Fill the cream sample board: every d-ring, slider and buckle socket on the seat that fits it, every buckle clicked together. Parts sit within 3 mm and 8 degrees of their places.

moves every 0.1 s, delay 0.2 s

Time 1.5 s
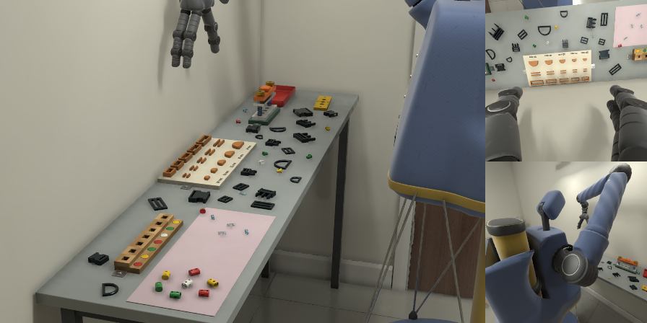C520 R474601723500600499458499409152t500408677i515590678m485590678e559502796

R501499499
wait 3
Re496499500
hold
Re495498502
R501501499e494498502
Re494497503
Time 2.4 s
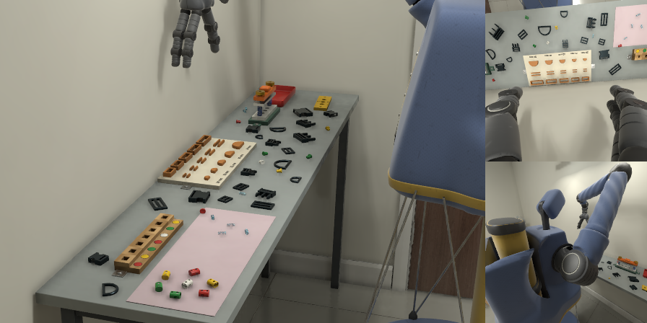C520 R474601723500600500459499409152t500408677i515590678m485590678e559501796

Re494497503
Re494496503
Re494496503
Re493496503
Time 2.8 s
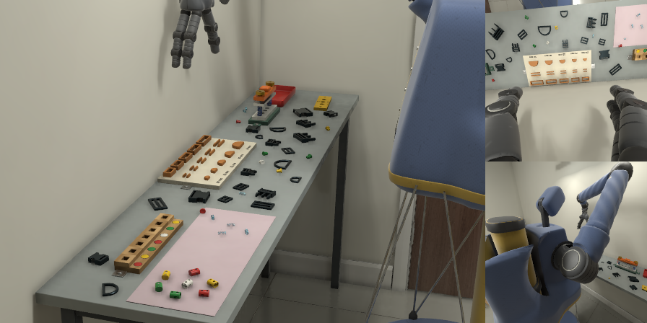C520 R474601723500600499459499409152t500408677i515590678m485590678e557499797

Re493495503
Re492494503
Re492494503
Re492494504
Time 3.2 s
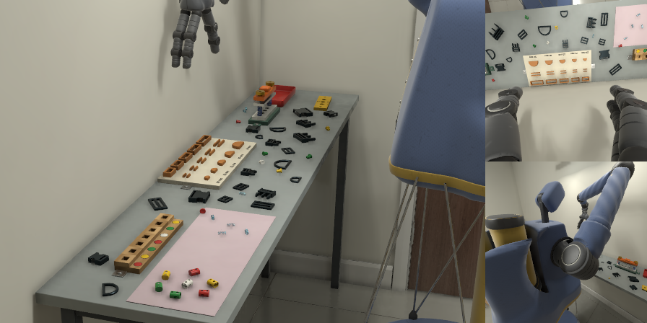C520 R474601723500600500458499409152t500408677i515590678m485590678e555496799

Re492493504
Re491493504
Re491493504
Re491493503
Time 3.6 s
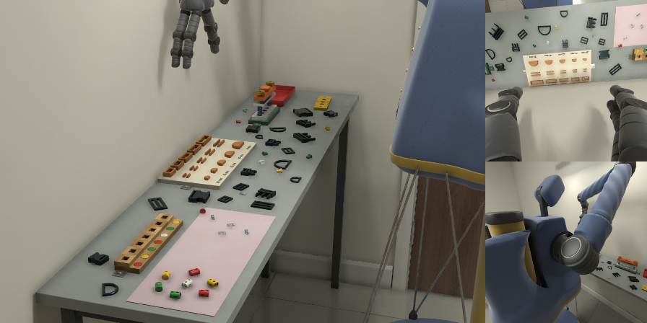C520 R474601723500600499458499409152t500408677i515590678m485590678e552492800

Re491492503
Re491492503
Re491492503
Re491493503
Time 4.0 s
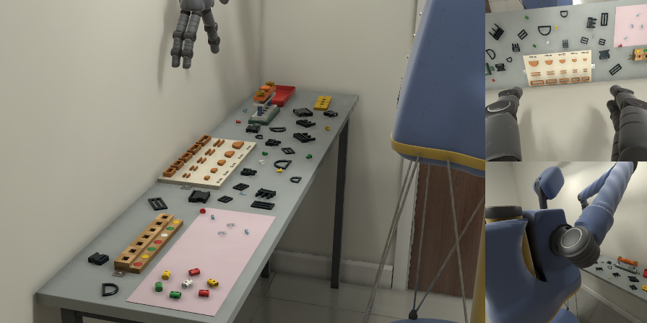C520 R474601723500600500458499409152t500408677i515590678m485590678e548488802

R501499498e491493502
Re491493502
Re491493502
Re491493502
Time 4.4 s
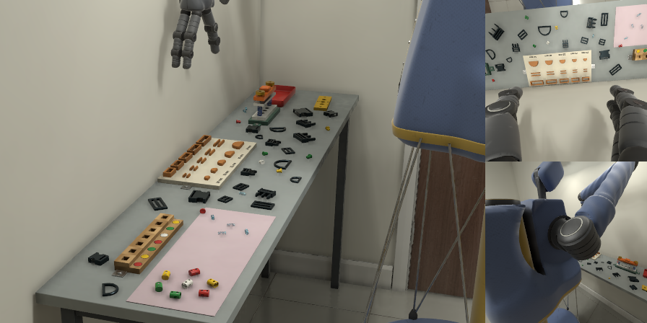C520 R474601723500600499458500409152t500408677i515590678m485590678e545484803

Re491493502
Re491493502
Re492493501
Re492493501
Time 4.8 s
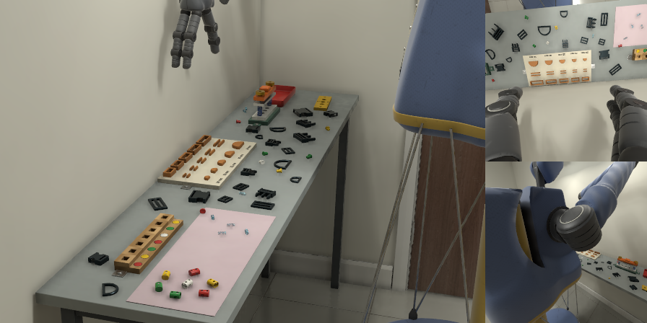C520 R474601723500600500458499409152t500408677i515590678m485590678e542480803

Re492493501
Re492493501
R501499499e492494501
Re492494501
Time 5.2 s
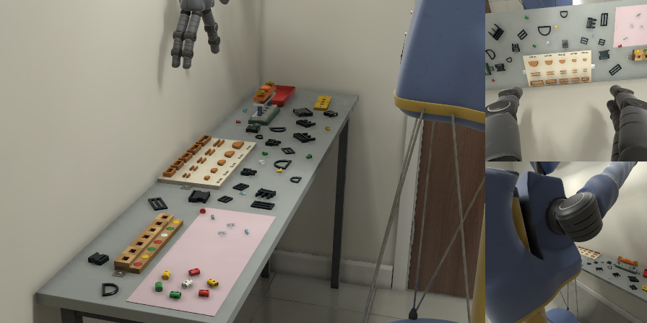C520 R474601723500600499458499409152t500408677i515590678m485590678e538476804

Re492494501
Re493493500
Re493494500
R502499499e493494500
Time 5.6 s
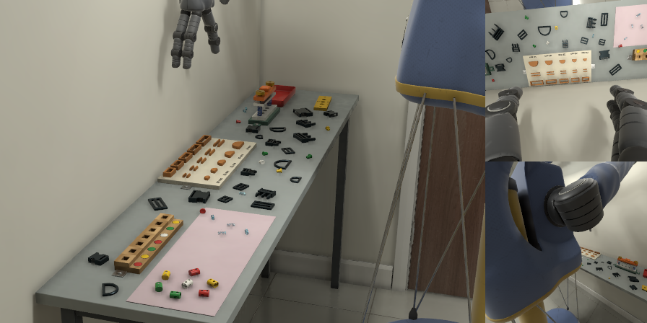C520 R474601723500600500458500409152t500408677i515590678m485590678e535472804

Re493494500
R501498499e493495500
Re493495500
Re493494499
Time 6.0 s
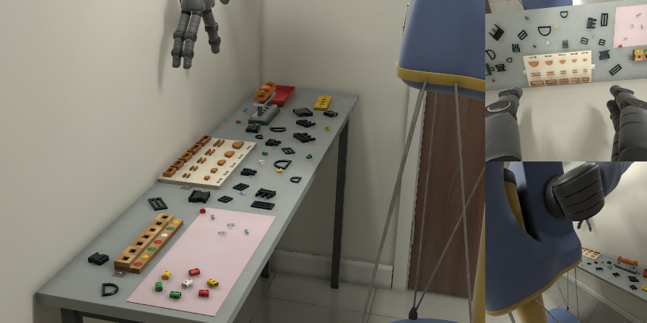C520 R474601723500600500458500409152t500408677i515590678m485590678e533469804

Re493494499
Re493495499
Re493495499
Re494495499
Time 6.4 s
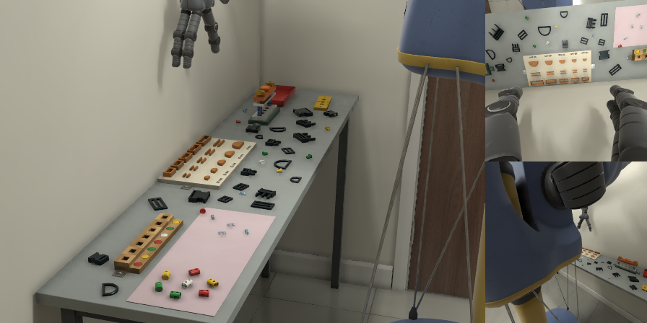C520 R474601723500600499458499409152t500408677i515590678m485590678e530465803

Re495496499
Re496497499
Re496497500
R501498499e496498500
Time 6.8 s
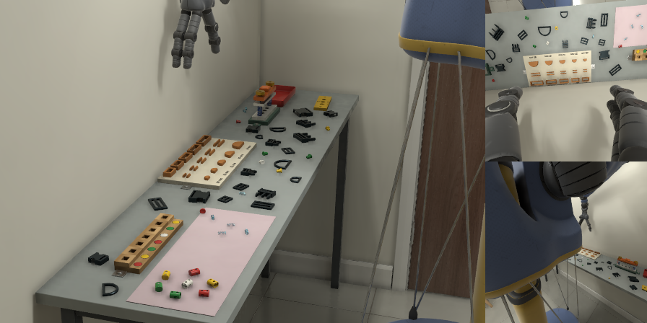C520 R474601723500600500458500409152t500408677i515590678m485590678e528462803

Re496498499
Re497499499
Re497499499
R501498499
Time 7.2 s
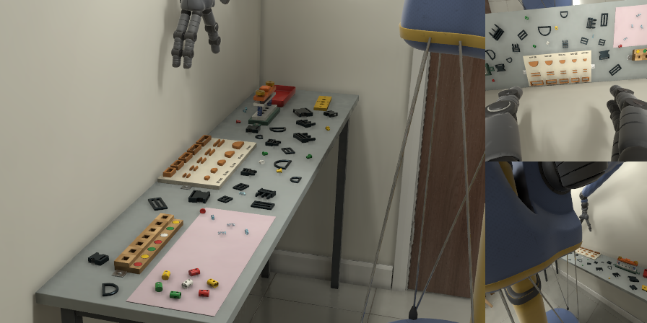C520 R474601723500600499458499409152t500408677i515590678m485590678e526460802

Re498499499
hold
Re498500500
hold
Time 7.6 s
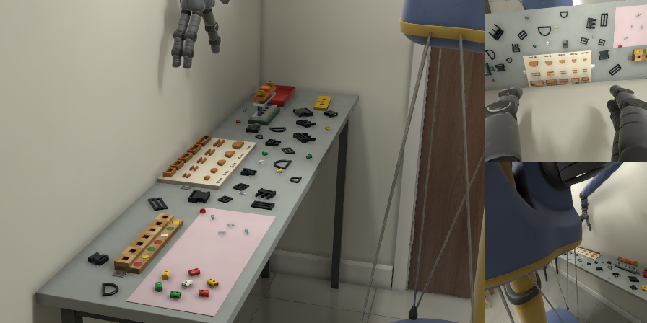C520 R474601723500600499458499409152t500408677i515590678m485590678e525459802

hold
hold
hold
hold
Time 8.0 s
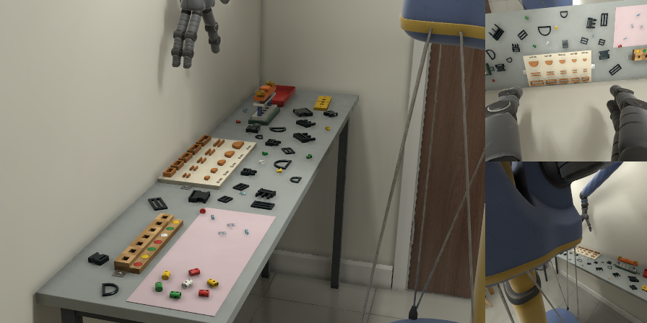C520 R474601723500600499458499409152t500408677i515590678m485590678e525459802

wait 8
R504499498
R509499496
R518498494
R527498491
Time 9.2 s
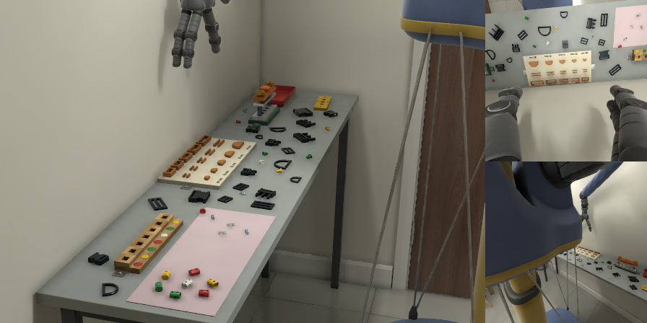C520 R475601723500600499458499409152t500408677i515590678m485590678e525459802

R531499490e501497502
R530499491
R521499493
R511499496
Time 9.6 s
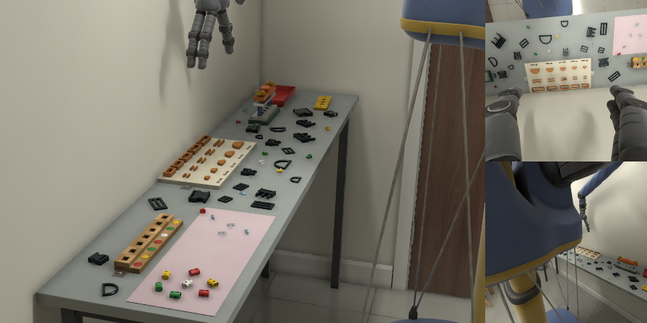C520 R485601720499600499458499409152t500408677i515590678m485590678e526457803

R505499498
hold
hold
hold
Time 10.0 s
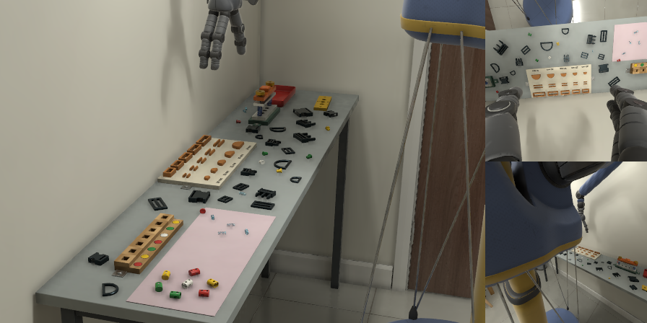C520 R491601718499600499458499409152t500408677i515590678m485590678e526457804

hold
hold
hold
R501498498
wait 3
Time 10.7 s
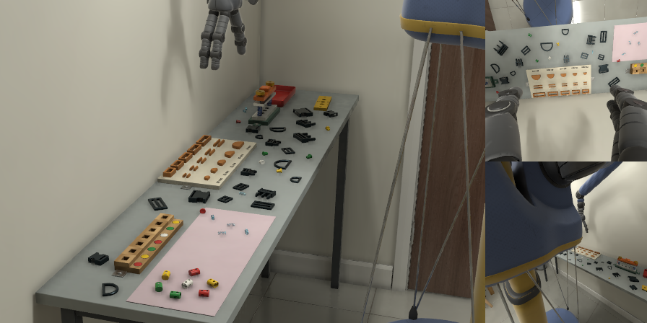C520 R491601718500600499458499409152t500408677i515590678m485590678e526457803

B500502501
B499507505
B498515509
B496524514
B495532519
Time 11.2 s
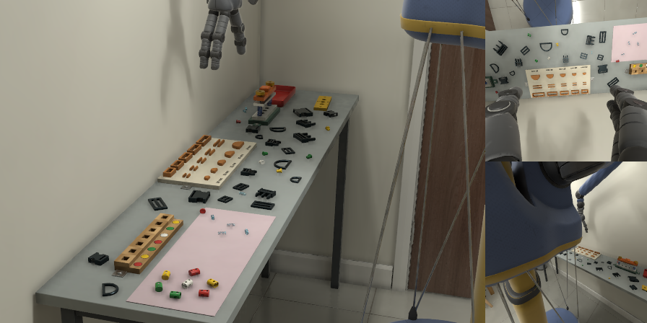C520 R491600716500600499459499409152t500408677i515590678m485590678e525457801

B494539524
B493544528
B492550531
B491555534
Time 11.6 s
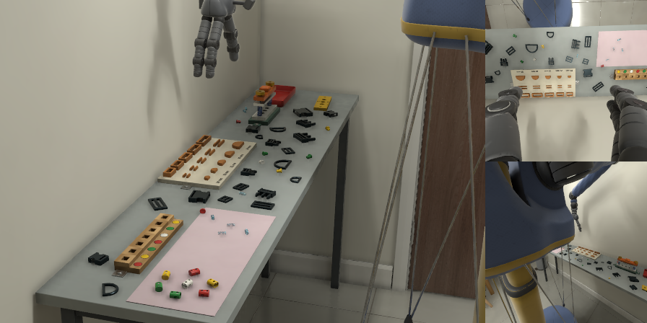C520 R487601693500600499464499407152t500408677i515590678m485590678e516457780

B490560537
B489562538
B489565540
B489565540
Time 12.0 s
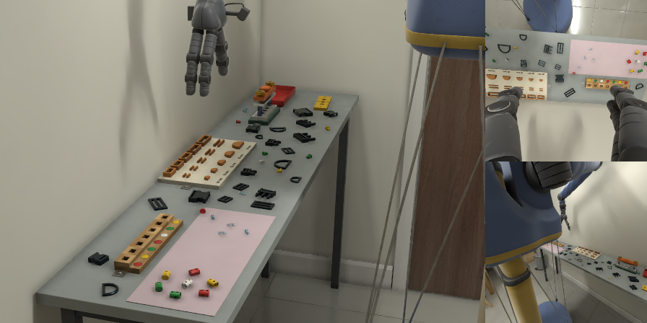C520 R484600653500600499474499403152t500408677i515590678m485590678e504457743

B488565540
B489564540
B489563539
B490558536
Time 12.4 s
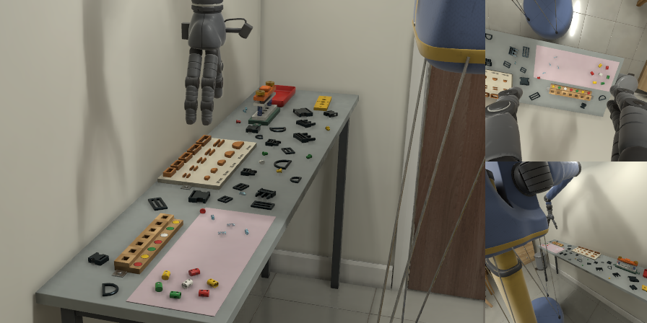C520 R486601605500600500486500401152t500408677i515590678m485590678e495457697

B491555534
B492550531
B493544527
B494538523
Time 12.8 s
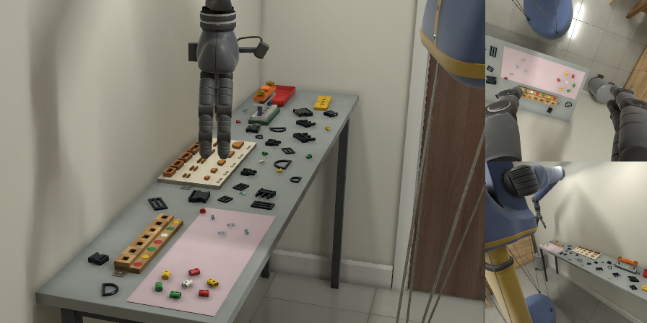C520 R493601561500600500497500400152t500408677i515590678m485590678e491457653

B495531519
B496522514
B498514509
B499507504
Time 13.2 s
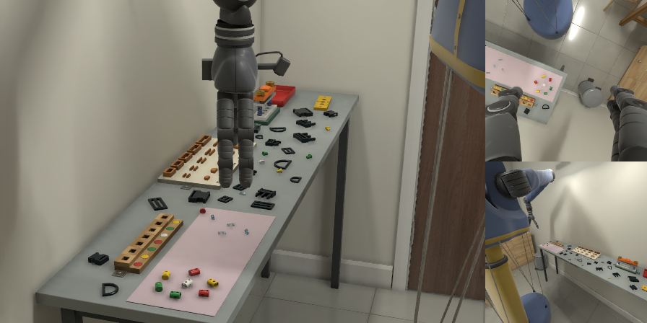C520 R500601533500600500505500400152t500408677i515590678m485590678e491457625

hold
hold
hold
hold
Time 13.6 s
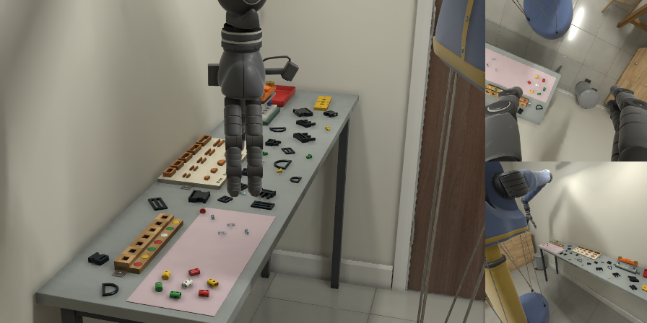C520 R502601527500600500506500400152t500408677i515590678m485590678e491457619

hold
hold
hold
hold
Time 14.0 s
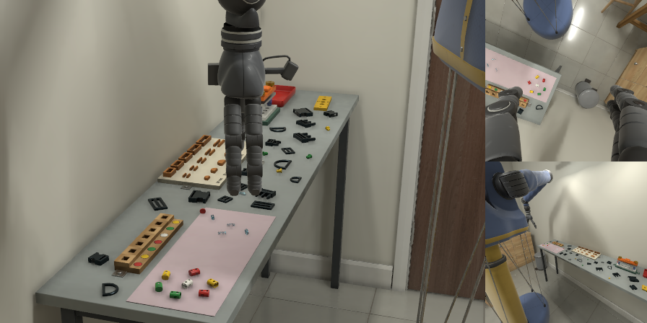C520 R502600527500600499506499400152t500408677i515590678m485590678e491457619

R499502501500502500500t500506500i500494500m500494500
R494506504500505500500t500512500i500488500m500488500
R484516509500511500500t500511500i500489500m500489500
R475527515500518500500t500510499i500490499m500490499
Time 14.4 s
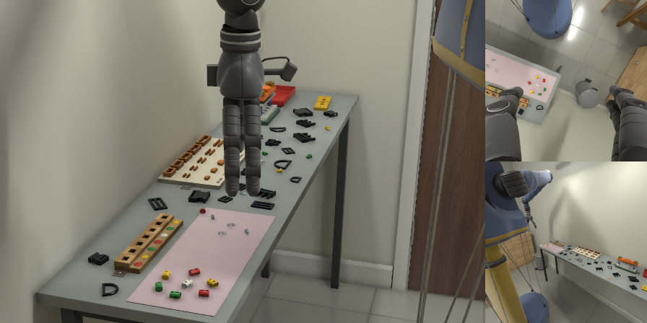C520 R501601528500600499504499400152t500412677i515587679m485587679e491458619

R467535519500524500500t500507499i500489499m500489499e487533519
R462539522500527501500t500506500i500489500m500489500e488536519
R460541523500528501500t500506500i500488500m500488500e488541521
R462541523500528501500t500507500i500487500m500487500e490541519
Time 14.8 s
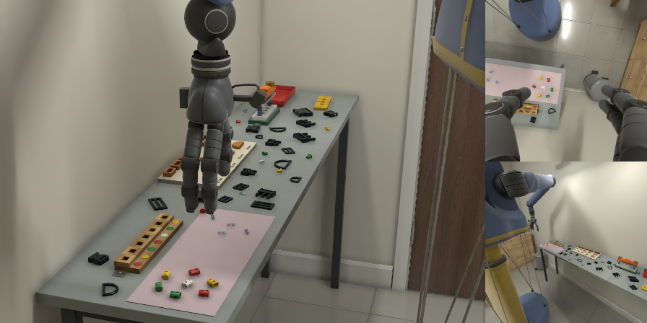C520 R488614535501600500474500403125t500424676i515572678m485572678e487468625

R461540523500528501500t500508500i500488500m500488500
R461540522500527501500t500508500i500488500m500488500
R461541523500528501500t500508500i500488500m500488500e495542517
R461541522500528501500t500509500i500488496m500488496
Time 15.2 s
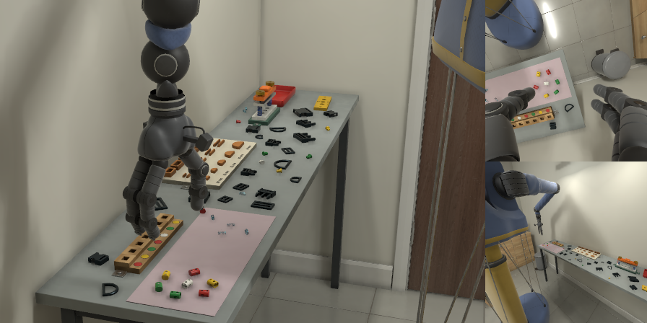C520 R470633545501600500436500423102t500433677i515557678m485557678e482485634

R461541522500528501500t500509500i500488491m500488491
R462540521500527501500t500510500i500487484m500487484
R467537518500523502500t500510500i500488486m500488486e502549509
R474533515500518502500t500511495i500489491m500489491e503544505
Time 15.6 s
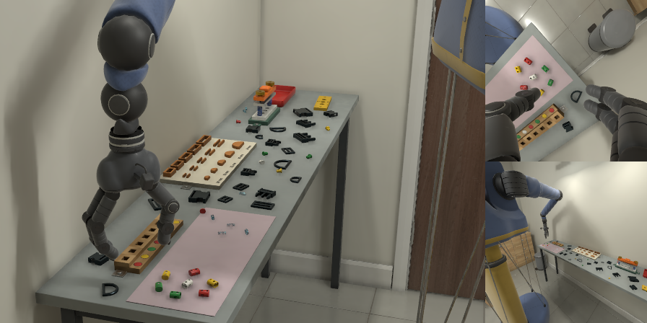C520 R452652555501600500410501457076t500443677i515542672m485542672e481504641

R486524508500511501500t500512489i500492496m500492496e504529501
R495515502500505501500t500512485i500497499m500497499
R499506499t500512487i500497500m500497500
Rt500510492
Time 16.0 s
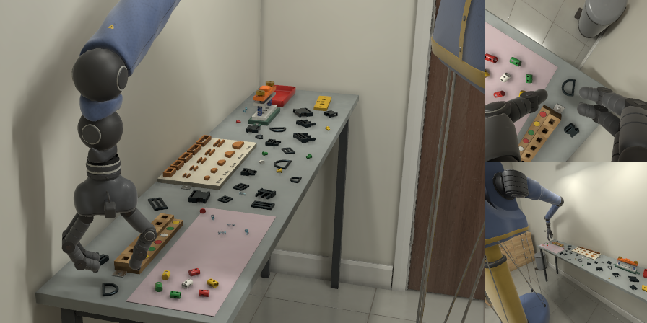C520 R442666561501600500402501480049t500458670i515529660m485529660e482521644

Rt500508496
Rt500500502i500498499m500498499
Rt500501501i500494497m500494497
Rt500500499i500500499m500500499
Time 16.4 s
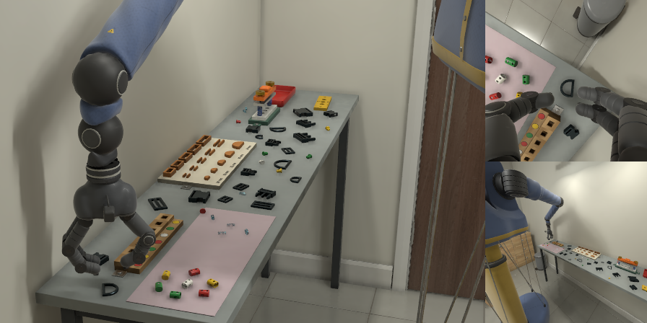C520 R441667561500600500402500481035t500470659i515527660m485527660e482523644

R502499498t500503498i500501501m500501501
hold
hold
R501498499t500501500
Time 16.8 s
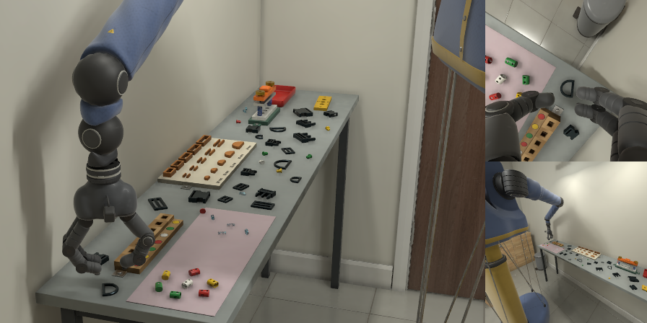C520 R441667561500600500402500480033t500470659i515526660m485526660e482523644

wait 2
R501502499
R500505499
R500511499
R500515499500501501500
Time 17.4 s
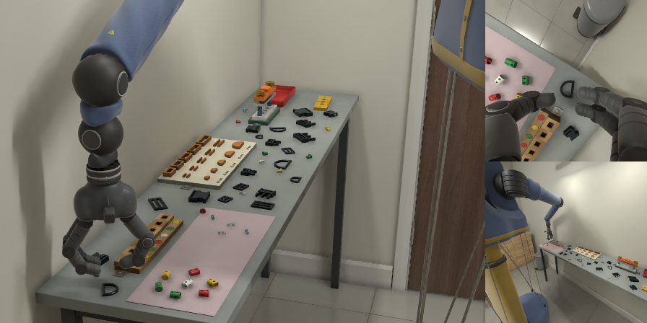C520 R441668561500600500402500480033t500471659i515526660m485526660e482523643

R500517500
R500515500
R500511500
R500506500
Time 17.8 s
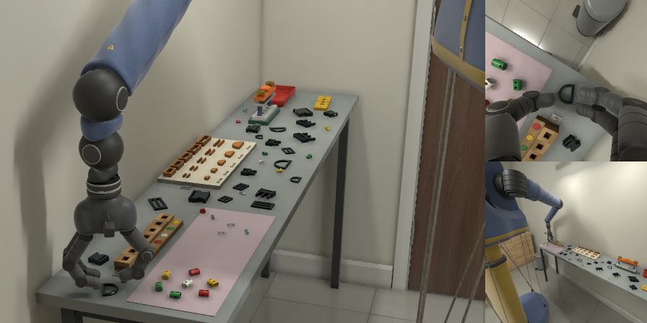C520 R441675561500600500402500481033t500471659i515526660m485526660e483528642

hold
hold
R501499499t500504500i500496500m500496500
Rt500505500i500495500m500495500
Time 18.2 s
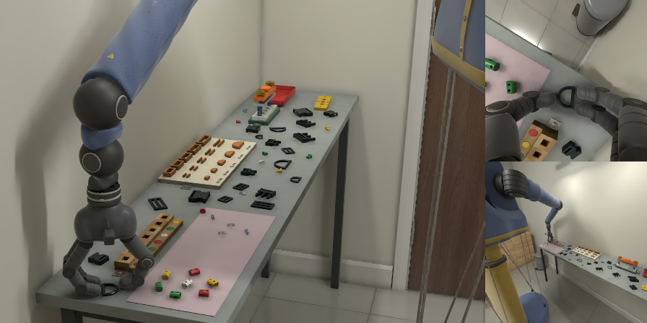C520 R440677561500600500402500481033t500471659i515526660m485526660e484531641

Ri500495500m500495500
Rt500503500i500495500m500495500
Rt500503500i500496500m500496500
Rt500499499i500499499m500499499
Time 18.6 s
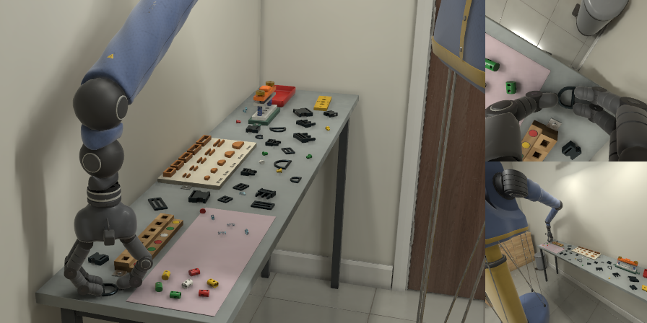C520 R440678561500600500402500481023t500476659i515522660m485522660e484531641

Rt500502498i500498498m500498498
Rt500504496i500496497m500496497
Rt500505497
R501498499t500507497i500495498m500495498
R501497499
